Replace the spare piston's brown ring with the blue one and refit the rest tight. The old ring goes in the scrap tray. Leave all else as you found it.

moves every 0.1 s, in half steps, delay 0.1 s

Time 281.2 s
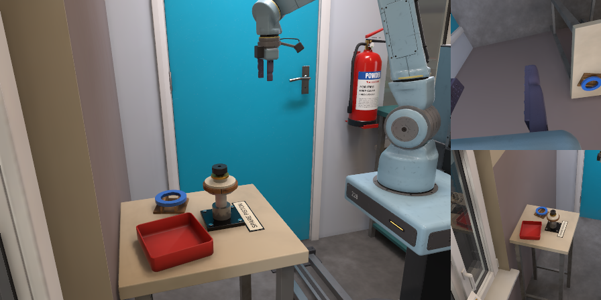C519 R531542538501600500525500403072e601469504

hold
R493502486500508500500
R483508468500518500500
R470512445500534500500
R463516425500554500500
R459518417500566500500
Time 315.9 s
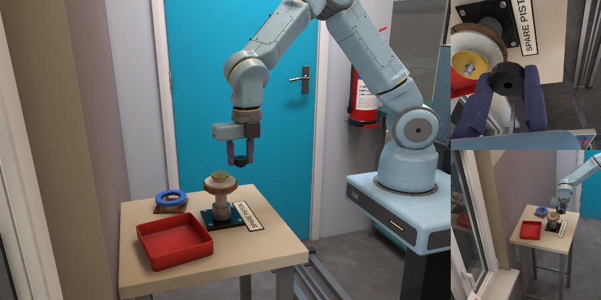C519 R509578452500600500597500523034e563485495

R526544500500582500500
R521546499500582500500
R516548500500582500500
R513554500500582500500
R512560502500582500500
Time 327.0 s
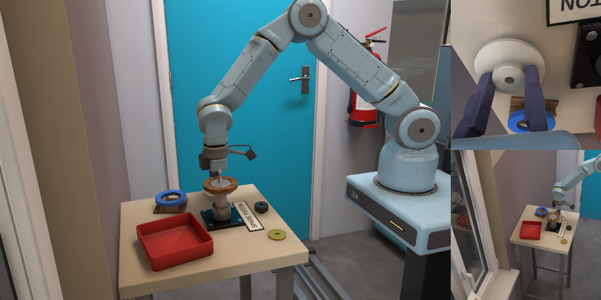C519 R489605473500600500532500405033e545500492

R500514500
R501508498
R501504498
hold
hold
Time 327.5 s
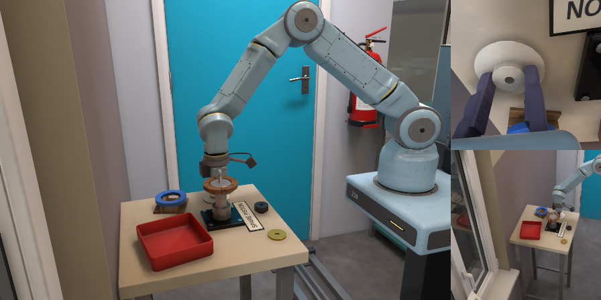C519 R489609473500600500532500405033e544502492

R501502498500500500510
R503498497500500500508
R500488497
R498472499502500501500
R500454500512496505500
R503436497524492509500
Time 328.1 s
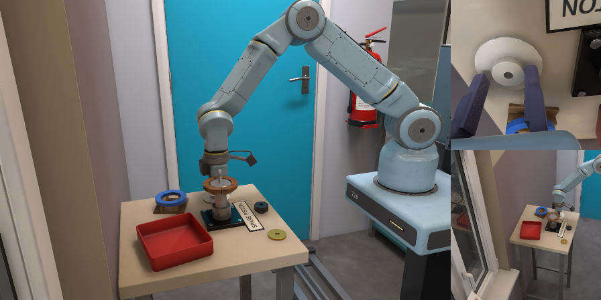C519 R489607472500600500532500405041e545500491

R507422488539486516500
R512414479552482522500e565452411
R520422467556480526500e562462412
R522436461557480529480e558474411
R524452452555480530500
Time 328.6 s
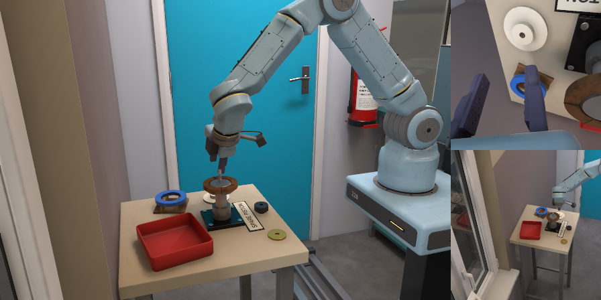C519 R492587468482592536541540418041e560489473

R525464445553480533500
R527476439553480536500
R531486435553480539500
R531500427554478542500
R530516423551478545500
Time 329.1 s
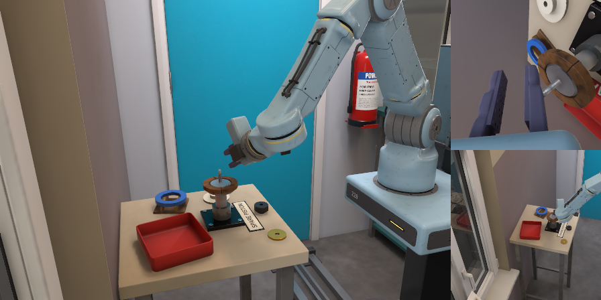C519 R499578453448554567533584457021e572490447

R522534433545480543500
R511548452536484535500
R499550476527488527500
R492544494518490520500
R490528502510494510500
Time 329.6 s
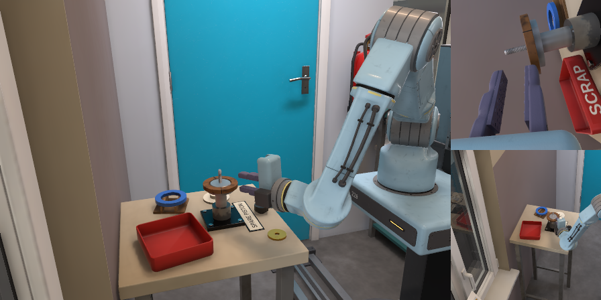C519 R503587439427506568505600495021e577512417

R496512502
R500504500
hold
hold
hold
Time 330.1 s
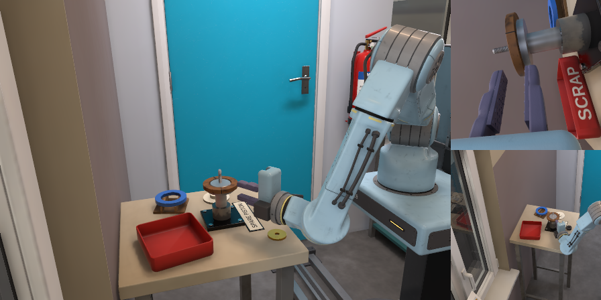C519 R502591439425500566500600500021e575517414

R490498510
R482498519
R482498519
R488498511502500501495
R493496505
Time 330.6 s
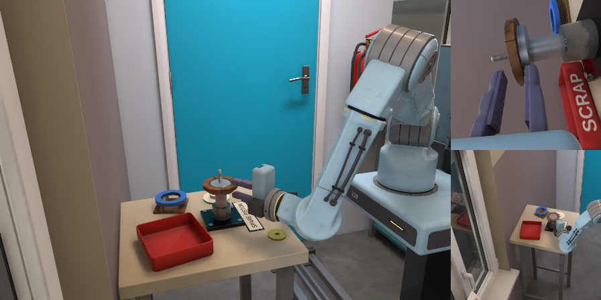C519 R499590442425500566500600500021e573517415

R496496502500500500500
R500496500
R500498500
hold
R500500500500500500484
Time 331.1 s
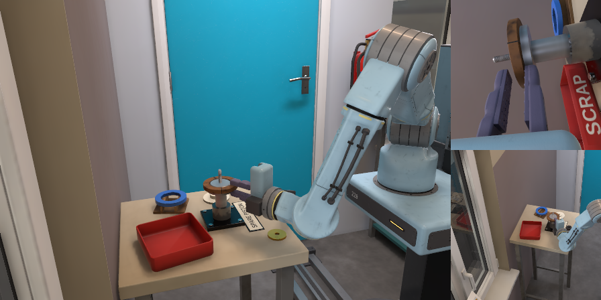C519 R498589442425500566500600500016e573517415

hold
hold
hold
hold
hold
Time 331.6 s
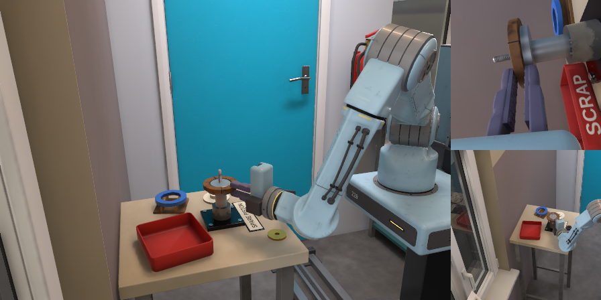C519 R498589442425500566500600500009e573517415

hold
hold
R500484500
R500464500e506470518
R502446501
R496440499498500499500
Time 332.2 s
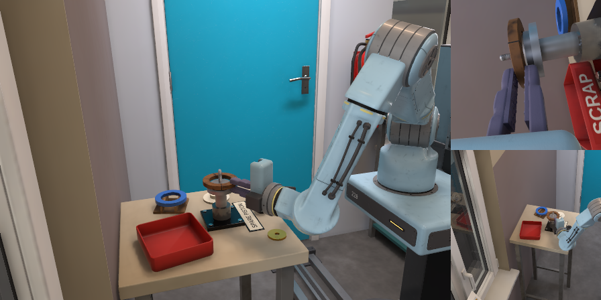C519 R498586442425500566500600500009e574514417

R483448486494500492500
R463462475486500483500
R444482461474500471500
R431496451465500461500
R427506447462500455500
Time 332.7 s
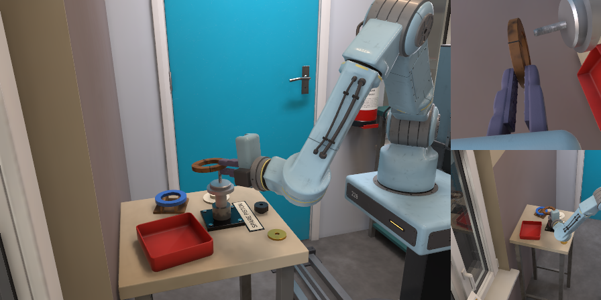C519 R491574438426517565513599489009e574503427

R428514446460498454500
R431526446459498456500
R434536448462498458500
R448546460470498467500
R466554472478500477500
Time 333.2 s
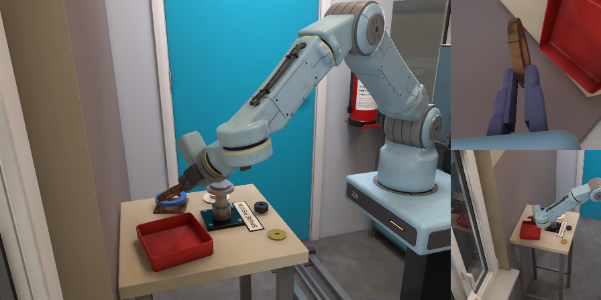C519 R472579423444566550549575457009e558506439

R483552486487500487500
R495548496
R501538498
R501532498
R500524500
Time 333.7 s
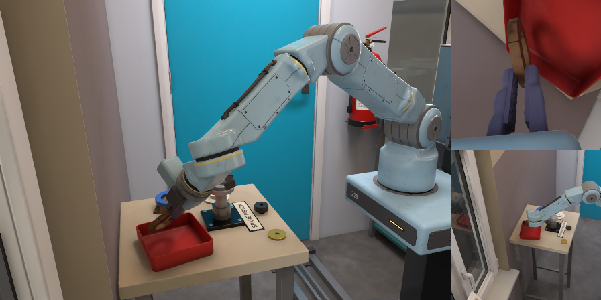C519 R467592419452577542557564449009e549515440

R502518501
R502510501
hold
R500500500
hold
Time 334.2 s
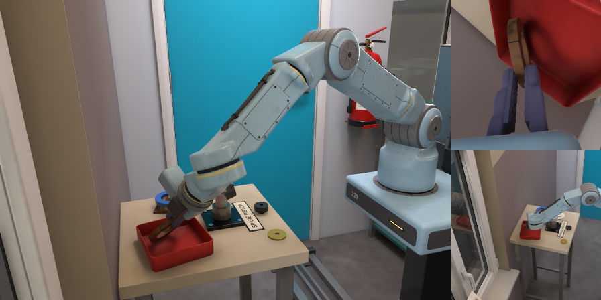C519 R467596419452577542557564449009e548517440

R500500500500500500511
hold
R500500500
hold
R501502498500500500507
R509510492
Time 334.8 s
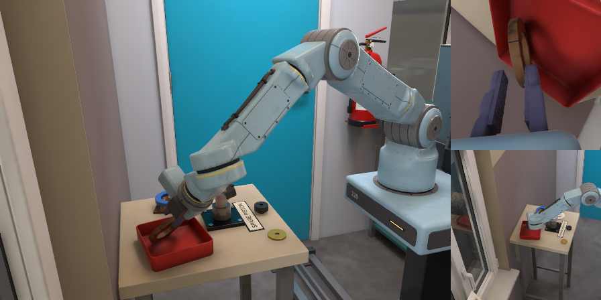C519 R467596419452577542557564449020e548517440

R514522486
R518530484
R516528487
R513506487
R513482487
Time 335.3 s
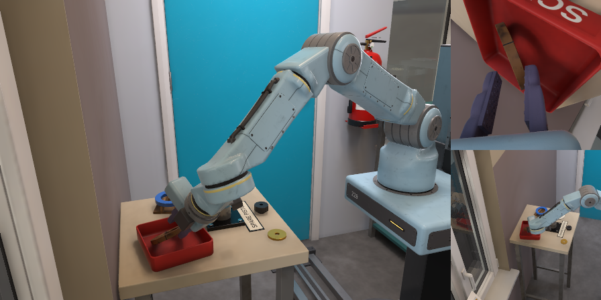C519 R471602416452577542557564449027e549519437

R513458490
R512446495e513470513
R502450520497504495500
R492460550490510490500
R485472575484516484500
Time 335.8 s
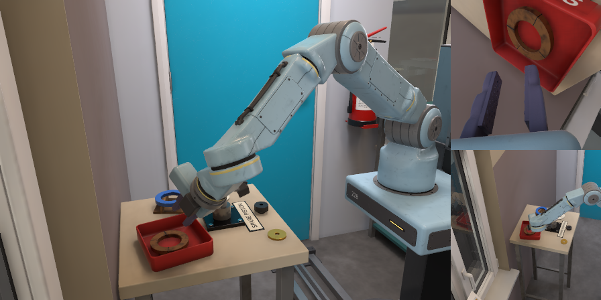C519 R473592415453578542558563448027e552512439

R484482588480520481500
R484490595477524478500
R482494597472526477500
R484498595469528477500
R482502594468528479500
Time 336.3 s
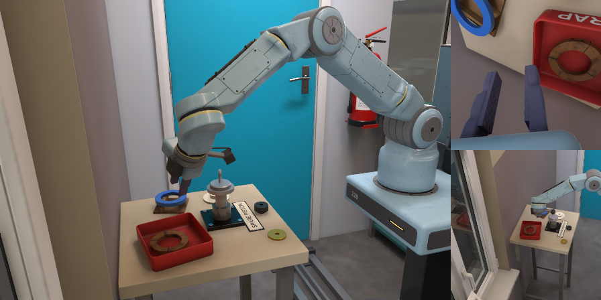C519 R469587439476591532554540427027e545506460

R482506594468526482500
R483512593471524484500
R484518585475522487500
R485524575478518489500
R488528552484512494500
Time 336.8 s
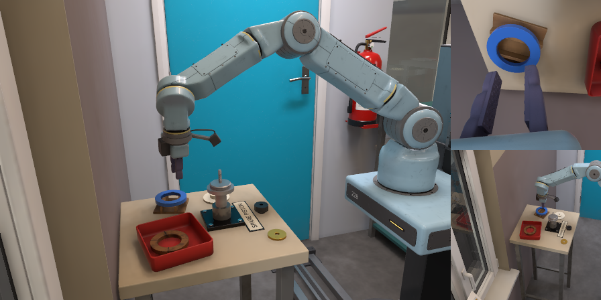C519 R465589464496600509538509408027e539508483

R493532533490508497500
R499522514
R499510504
hold
hold
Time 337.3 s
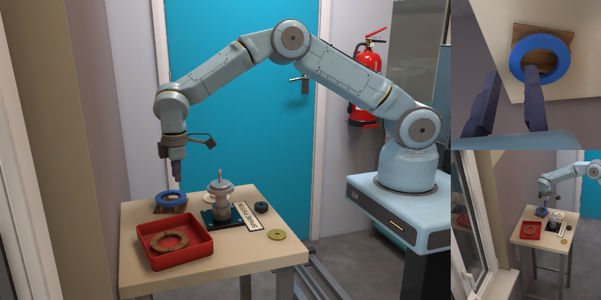C519 R463595472500600500533500405027e536512491

hold
hold
R486514501500502500497
R472528503
R467536502
R473534501
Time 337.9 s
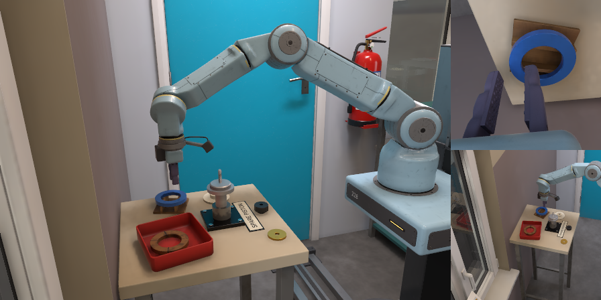C519 R460598473500600500532500405024e533516490

R486530501
R494524501500500500496e491518508
R499510502
R499502504
R500500503
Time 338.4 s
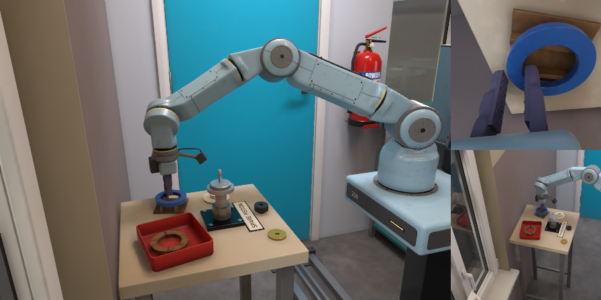C519 R457605473500600500532500405020e529523491

R500500503500500500480
hold
hold
hold
hold
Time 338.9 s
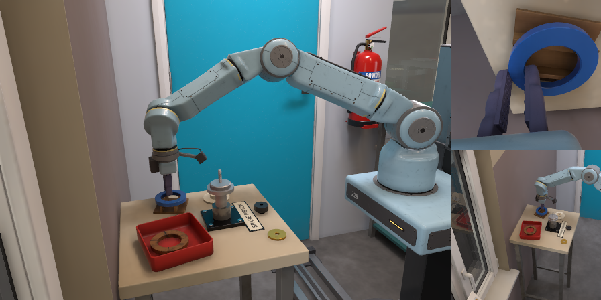C519 R457605473500600500532500405015e529523491

hold
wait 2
R500490500
R500478500
R505456497
R514438493
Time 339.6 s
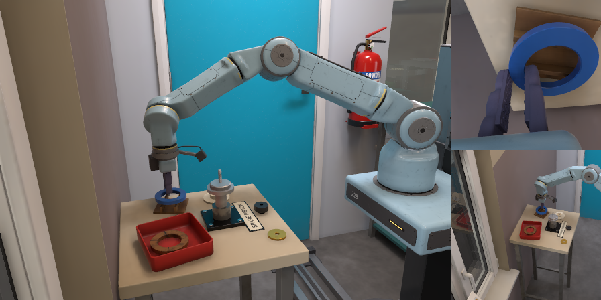C519 R457603473500600500532500405015e530522491

R528424484
R542420475
R556422466
R565430462
R571440458
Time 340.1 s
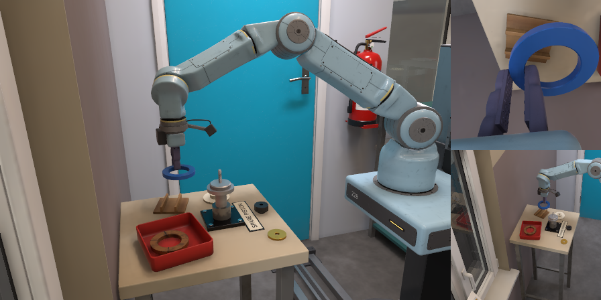C519 R466583468500600500532500405015e540506489

R574448455
R574462455
R570480459
R551506469
R531522481
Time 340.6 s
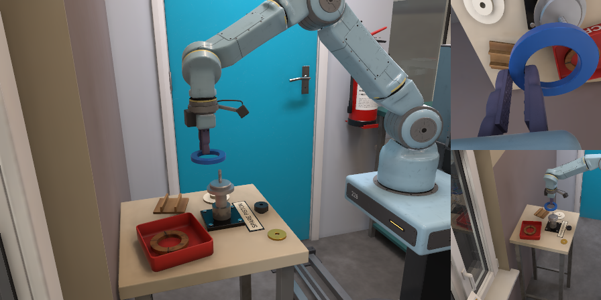C519 R485572457500600500532501405015e555491485

R515520491
R505506497
hold
hold
hold
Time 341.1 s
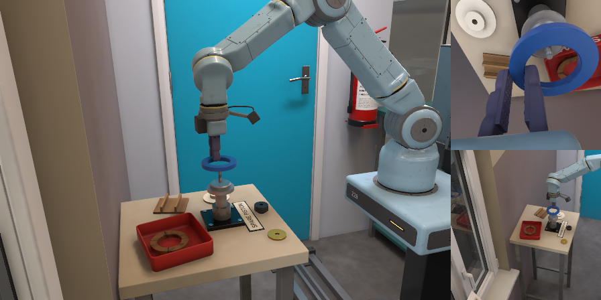C519 R490575454500600500532500405015e556489484

R502512501
R503526500
R501534498
R500534500
R500530500
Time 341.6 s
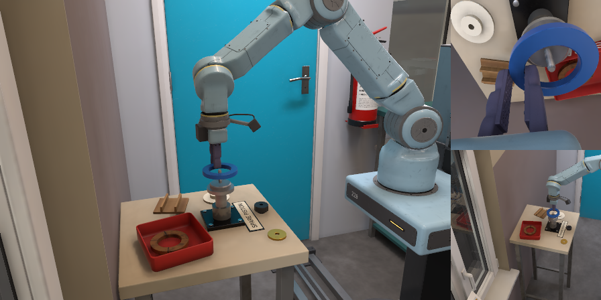C519 R490580454500600500532500405015e555491484

R500524500
R500518500
R500516500
R500512500
R500510500
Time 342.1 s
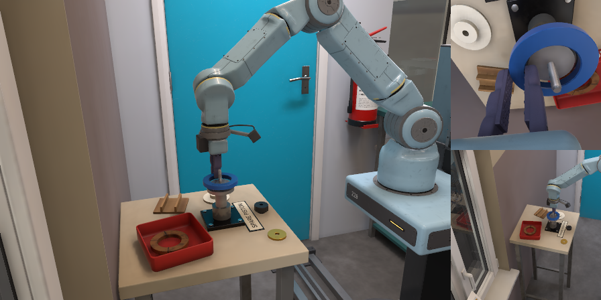C519 R490586454500600500532500405015e552493484

hold
hold
R501500498500500500510
R501498498500500500506
R501486498
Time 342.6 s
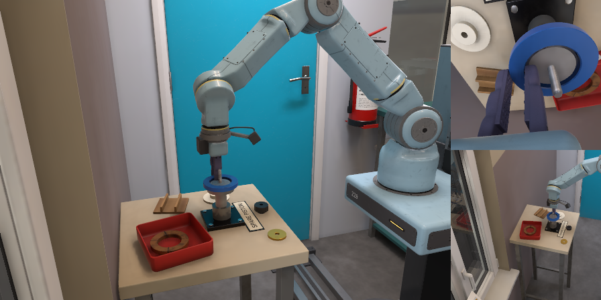C519 R490587454500600500532500405018e552493484

R502474501500500500524e510492510
R505472519
R508482543
R513510565
R517538574
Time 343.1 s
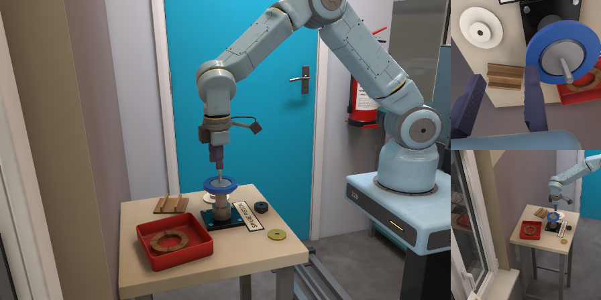C519 R492582460500600500532500405045e555491487

R513560563
R511570543
R507566524
R502552510
R500528503
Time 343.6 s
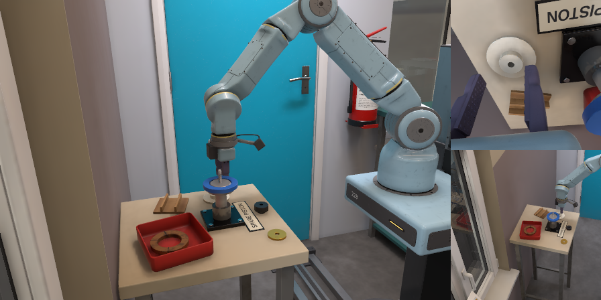C519 R495598472500600500532500405045e552493494

R500510500
hold
R500500500
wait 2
R490510500500500500497
R478520498
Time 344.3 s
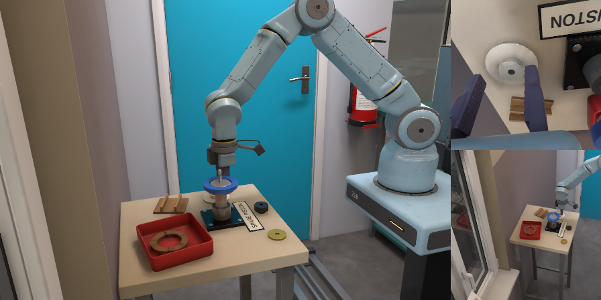C519 R495601472500600500532500405045e550495494

R476526498
R480526499
R487524500
R494520501
R500514500
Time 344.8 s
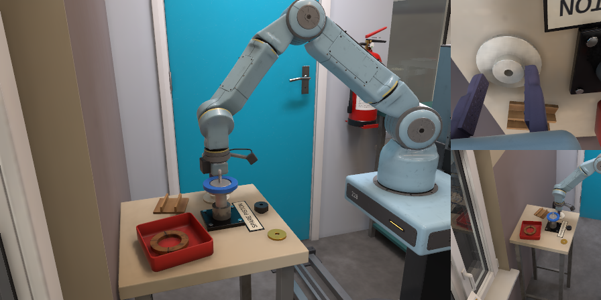C519 R489607472500600500532500405042e545501493

R502512501500500500496
hold
R499502504
R499500504500500500487
hold
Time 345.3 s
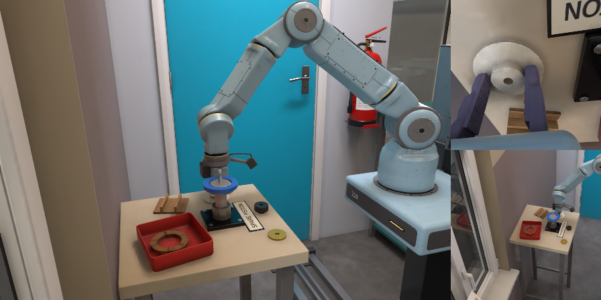C519 R489610473500600500532500405038e543502493

hold
hold
hold
R500500500500500500490
hold
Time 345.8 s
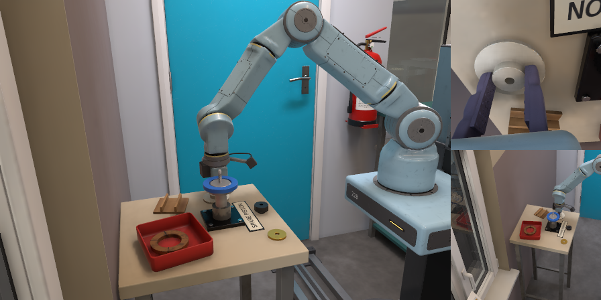C519 R489610473500600500532500405033e543502493

hold
R500490500
R500478500
R501456498
R501438496
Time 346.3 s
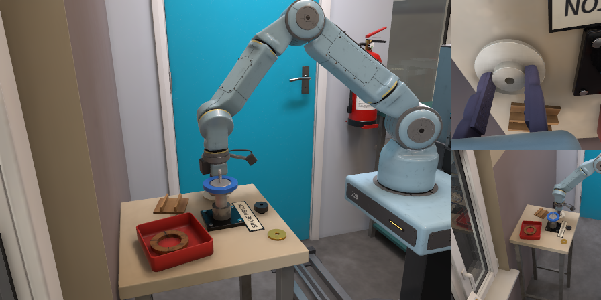C519 R489606473500600500532500405033e545501493

R500418490
R501408480
R504404467
R507412454
R507424441e527478480
